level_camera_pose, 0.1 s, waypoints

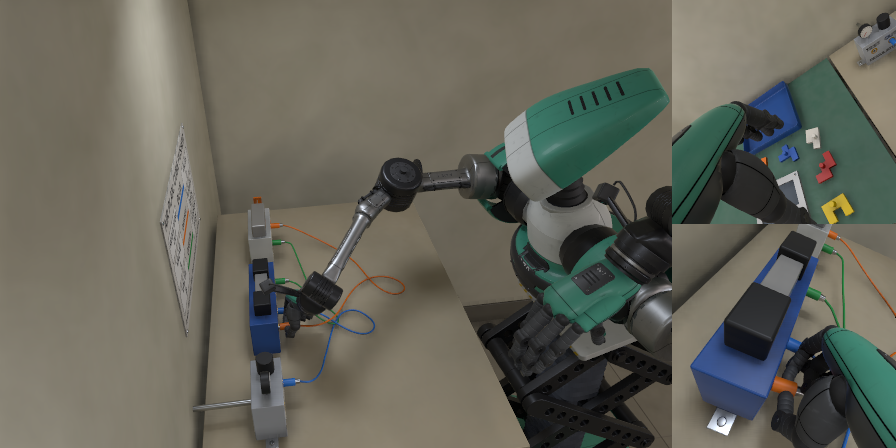R -137 901 963, -32 94 -7, -12 3 99, 1, tips 15 35 105, 18 58 108, 7 45 63, -10 43 56, -22 42 51. L 276 560 559, 0 100 0, 97 0 23, 96, tips 15 12 123, 21 -106 124, 4 -106 125, -13 -107 122, -28 -104 102. Base. Camera 939, -2 54 84, 100 3 0
R466725491468594493488503599001t500500500i500500500m500500500r500500500l500500500 L569640390500600500597500523096t500500500i500500500m500500500r500500500l500500500 B500500500

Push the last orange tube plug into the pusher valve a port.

R464725490467594492487504599000t505517490i504481488r500500499l501499500 L568640390500600500597500523096
